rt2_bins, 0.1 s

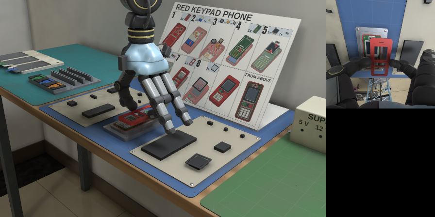R 656 -232 48, -2 -3 -100, -32 -95 4, 43, tips 0 -35 158, 30 116 165, 0 31 160, -30 116 164. Camera -11 -569 398, 84 36 -41, 40 -92 3

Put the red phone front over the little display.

0 130 132 126 128 128 128 208 128 128 128 128 128 128 128 128 128 128 128 128
